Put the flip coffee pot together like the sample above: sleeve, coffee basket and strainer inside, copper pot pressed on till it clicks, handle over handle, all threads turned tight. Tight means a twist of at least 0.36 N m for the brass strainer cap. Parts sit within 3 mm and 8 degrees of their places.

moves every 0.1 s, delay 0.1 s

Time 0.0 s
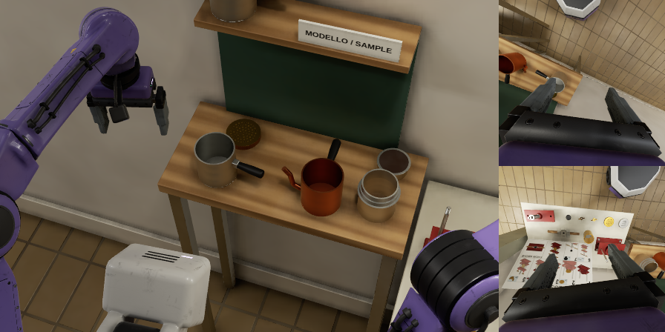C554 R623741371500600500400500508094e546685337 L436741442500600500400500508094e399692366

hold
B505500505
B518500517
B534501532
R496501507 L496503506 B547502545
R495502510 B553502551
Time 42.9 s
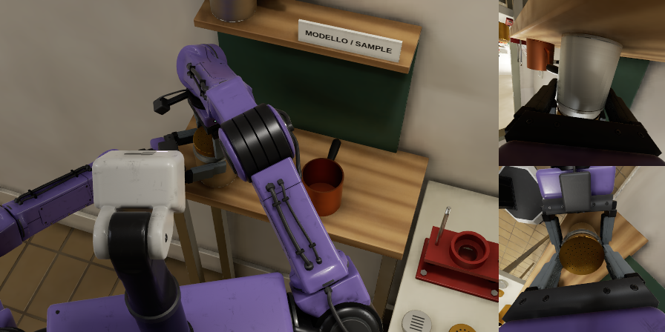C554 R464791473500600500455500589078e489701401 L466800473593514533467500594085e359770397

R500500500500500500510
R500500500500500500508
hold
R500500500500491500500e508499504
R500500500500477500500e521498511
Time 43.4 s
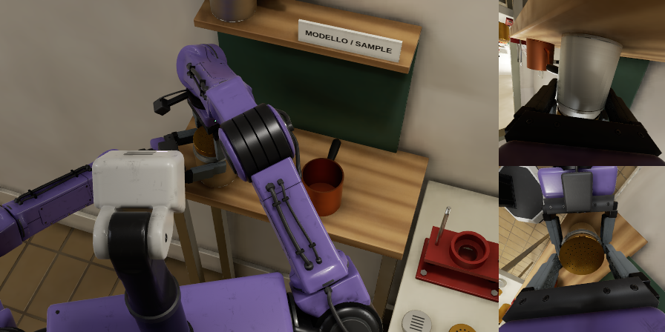C554 R464791473500600500454500589086e489701401 L466800473593514533467500594085e359770397

R500500500500458500500e530498515
R500500500500441500500
R500500500500431500500
R500500500500426500500
R500500500500424500500
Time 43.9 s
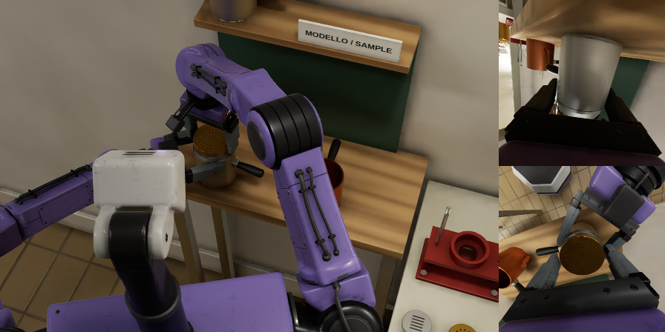C554 R464791473500600500408500538086e499700405 L466800473593514533467500594085e359770397

R500499500500424500500
R500500500500424500500
R500500500500424500500
R500500500500424500500
R500500500500424500500
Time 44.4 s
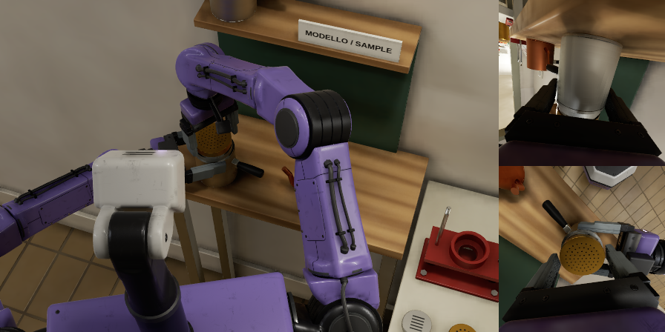C554 R464791473500600500423500436086e509703410 L466800473593514533467500594085e359770397

R500500500500424500500
R500500500500424500500
R499500500500424500500
R500500501500424500500e520520513
R500500500500424500500
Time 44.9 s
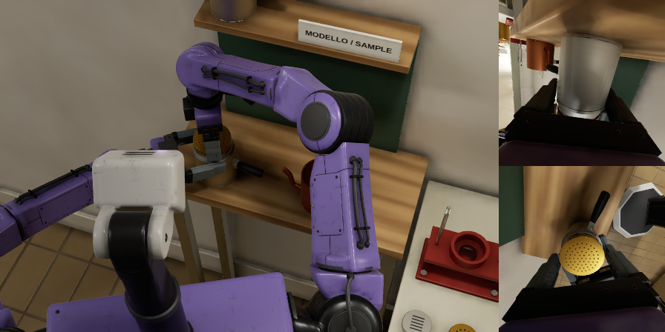C554 R464791473500600500521500402086e518708415 L466800473593514533467500594085e359770397

R500500500500424500500
R500500500500424500500
R500500500500424500500e514522509
R500500500500430500500
R500500500500439500500
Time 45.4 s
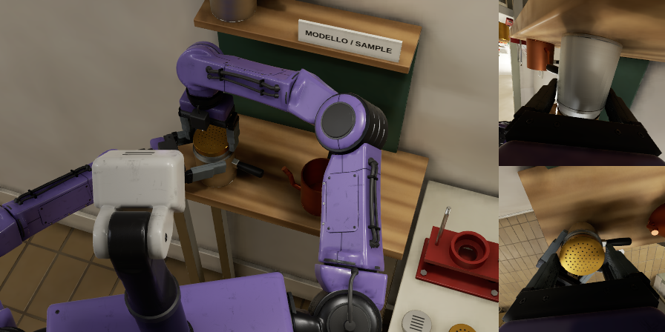C554 R464791473500600500596500473086e525717419 L466800473593514533467500594085e359770397

R500500500500457500500
R500500500500475500500
hold
hold
hold
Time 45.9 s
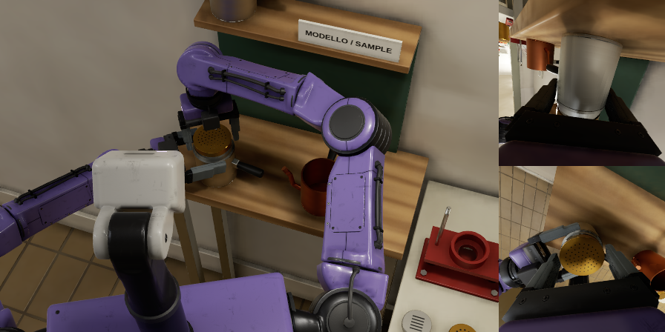C554 R464791473500600500598500522086e528721420 L466800473593514533467500594085e359770397

hold
R500500500500501501487
hold
hold
R500500500500500500500
R500501500
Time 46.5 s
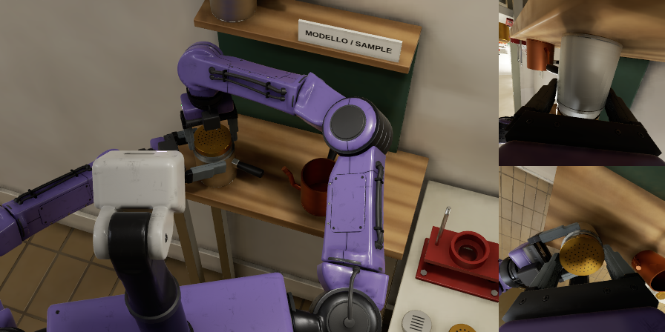C554 R464791473500600500598500521078e528721420 L466800473593514533467500594085e359770397

R500502500500500500493
R500503500
R500504500500500500504
hold
R500503500
R500503500500503500500
R500503500500514500500
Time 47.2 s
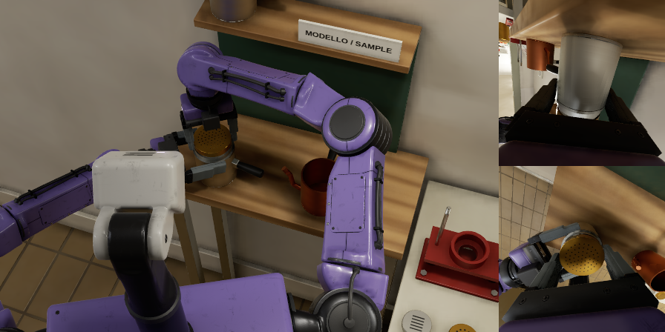C554 R464791473500600500598500521078e528721420 L466800473593514533467500594085e359770397

R500503500500528500500
R500502500500544500500
R500502500500556500500
R500503500500563500500
R500503500500566500500
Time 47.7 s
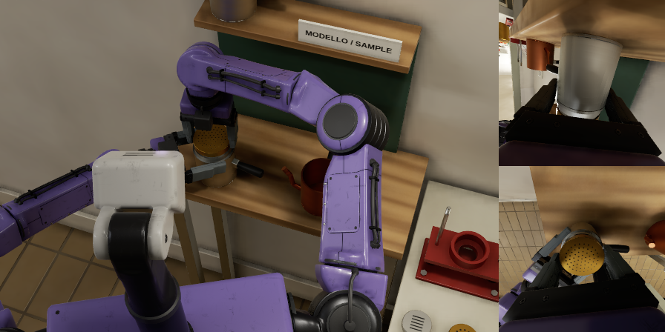C554 R464791473500600500596500472078e526718419 L466800473593514533467500594085e359770397

R500502500500566500500
R500502500500567500500
R500503500500567500500
R500503500500567500500
R500502500500566499500
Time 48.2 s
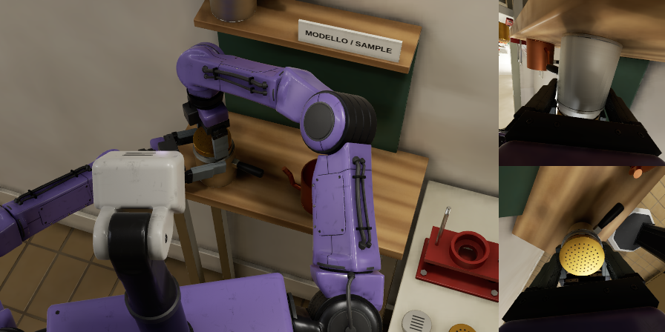C554 R464791473500600500534500406078e519710415 L466800473593514533467500594085e359770397

R499503500500566499500
R499502500500567499500
R499502501500567500500
R500503501500567500500
R500503501500567500500
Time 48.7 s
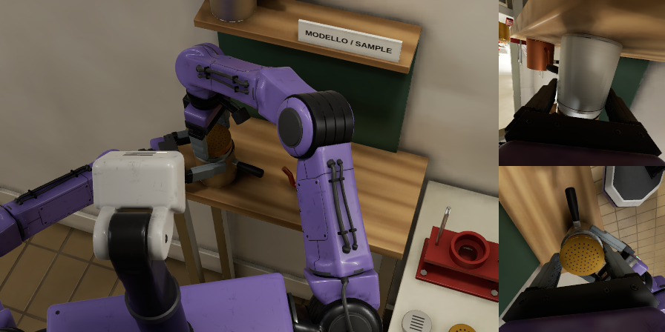C554 R464792473500600500444500417078e510704411 L466800473593514533467500594085e359770397

R500502501500567500500
R500502501500567499500
R500502501501566499500
R500502501501564499500
R500502501501557499500
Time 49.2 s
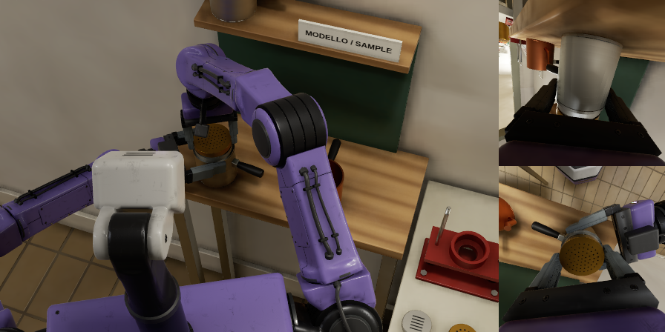C554 R464792472500600499400500496078e501701407 L466800473593514533467500594085e359770397

R500502501500547499500
R500502501500530499500
hold
hold
hold
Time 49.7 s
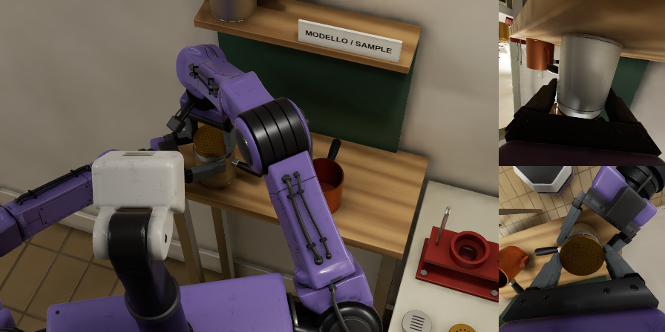C554 R464792473500600500411500546078e495701404 L466800473593514533467500594085e359770397

hold
R500500500500500500500
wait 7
R500500500500500500510
R500500500500500500508
hold
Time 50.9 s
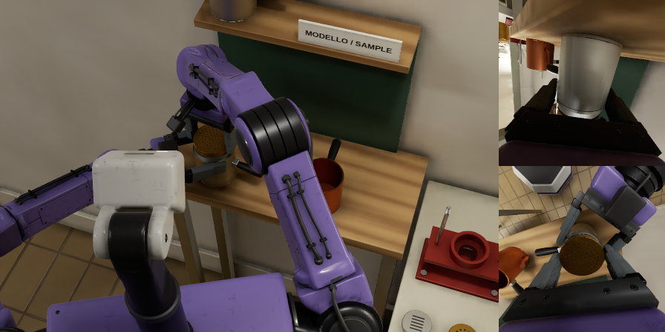C554 R464792473500600500411500546088e495700404 L466800473593514533467500594085e359770397

hold
hold
R501501500500490499500
R501502500500477499500
R500502500500458500500
R500501500500443500500
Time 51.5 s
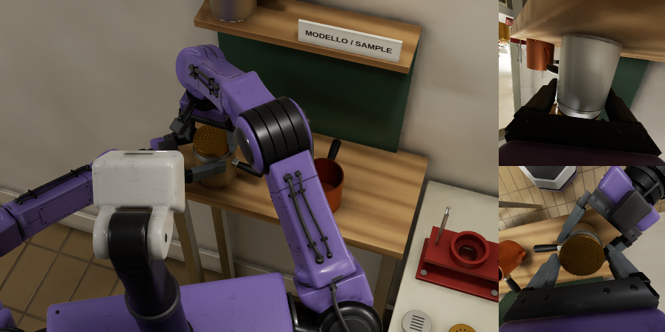C554 R464792473501600500406501533086e495701404 L466800473593514533467500594085e359770397

R500500500500433500500
R500500500500429500500
R500500500500428500500
R500500500500427500500
R501500500500427500500
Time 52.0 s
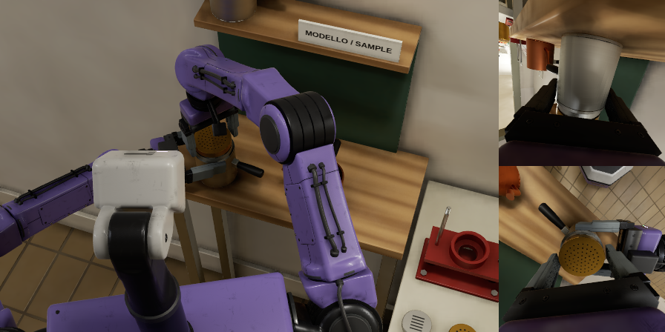C554 R464792473501600500418500442086e504702408 L466800473593514533467500594085e359770397

R501500500500427500500
R500500500500428500500
R500499500500428500500e525514513
R500500500500427500500
R500500500500427500500
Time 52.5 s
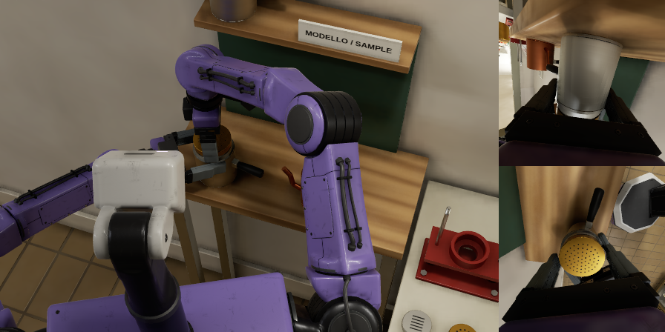C554 R464792473500600500509500400086e513706413 L466800473593514533467500594085e359770397

R500500501500427500500
R500500500500428501500
R501500500500428501500
R501500500500428501500e518520510
R501500500500434500500
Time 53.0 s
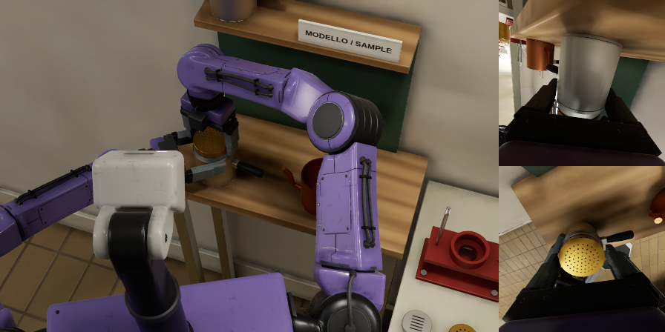C554 R464792473500600500590500457086e522713417 L466800473593514533467500594085e359770397

R500500500500443500500
R500500500500461500500
R500500500500478500500
hold
hold
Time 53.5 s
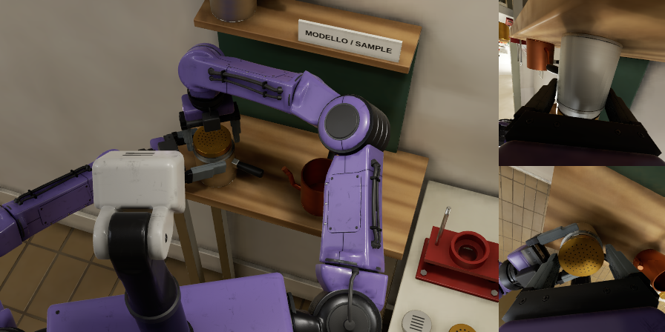C554 R464792473500600500598500520086e526718419 L466800473593514533467500594085e359770397

hold
R500500500500500500487
hold
hold
R500501500
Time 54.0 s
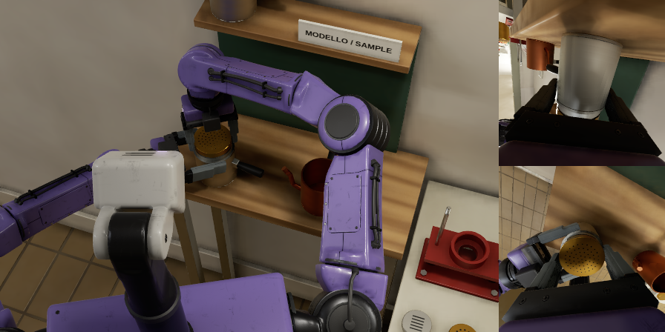C554 R464792473500600500598500521078e526719419 L466800473593514533467500594085e359770397

R500502500501501500493
R500503500501501500504
R500504500
R500504500500500500500
R500503500
R500503500499509500500
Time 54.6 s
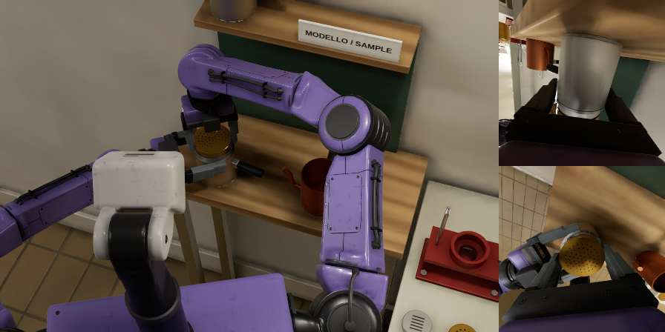C554 R464792473500600501598500521078e526718419 L466800473593514533467500594085e359770397

R500503500499523500500
R500503500500540500500
R500503500500555500500
R500502500500564500500
R500502500500568500500
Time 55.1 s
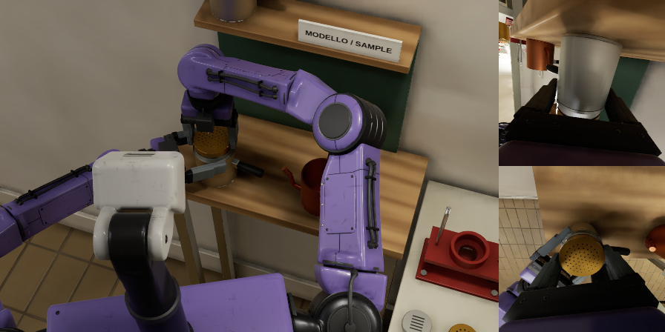C554 R464792473500600500597501476078e524715418 L466800473593514533467500594085e359770397

R500503500500570500500
R500502500500570500500
R500502500500570500500
R500502500500570500500
R500503500500570500500
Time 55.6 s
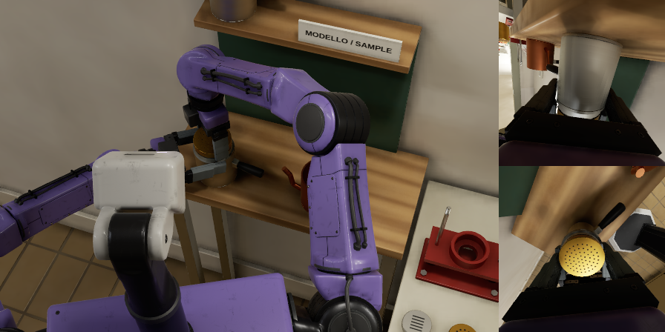C554 R464793473500600500534501406078e517708414 L466800473593514533467500594085e359770397

R500502500500571500500
R500502501500570500500
R500502501500570500500
R500502501500570500500
R500502501500570500500
